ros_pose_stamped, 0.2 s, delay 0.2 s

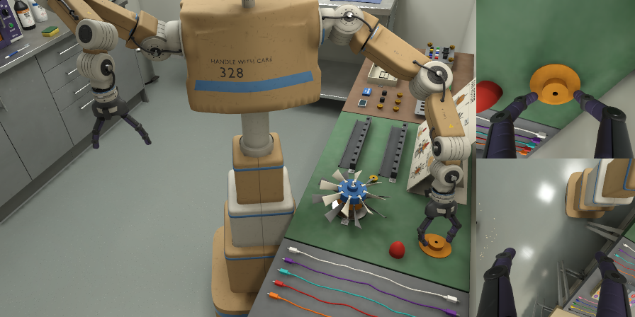R 272 -385 1167, 0 0 -100, 0 100 0, 126, tips 0 -74 146, 0 74 147. L 409 522 809, 26 2 -97, -10 99 0, 58, tips 0 37 146, 0 -37 146. Base. Camera 1166 -28 1809, -77 -3 -63, 2 100 -8
right_pose: {position: {x: 0.2716, y: -0.3845, z: 1.1672}, orientation: {x: 0.000, y: -1.000, z: 0.000, w: 0.001}}
right_gripper: {position: 0.1261}
right_thumb: {thumb_x: 0.0000, thumb_y: -0.0744, thumb_z: 0.1461}
right_index: {index_x: 0.0000, index_y: 0.0736, index_z: 0.1467}
left_pose: {position: {x: 0.4089, y: 0.5223, z: 0.8094}, orientation: {x: -0.051, y: 0.990, z: 0.006, w: 0.131}}
left_gripper: {position: 0.0576}
left_thumb: {thumb_x: 0.0000, thumb_y: 0.0373, thumb_z: 0.1457}
left_index: {index_x: 0.0000, index_y: -0.0369, index_z: 0.1464}
base: {forward: 0.0000, left: 0.0000, turn_left: 0.000}

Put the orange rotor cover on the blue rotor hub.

right_pose: {position: {x: 0.2718, y: -0.3844, z: 1.1672}, orientation: {x: 0.000, y: -1.000, z: 0.000, w: 0.001}}
left_pose: {position: {x: 0.4074, y: 0.5218, z: 0.8002}, orientation: {x: -0.051, y: 0.990, z: 0.006, w: 0.130}}
left_gripper: {position: 0.0474}
left_thumb: {thumb_x: 0.0000, thumb_y: 0.0323, thumb_z: 0.1458}
left_index: {index_x: 0.0000, index_y: -0.0319, index_z: 0.1464}
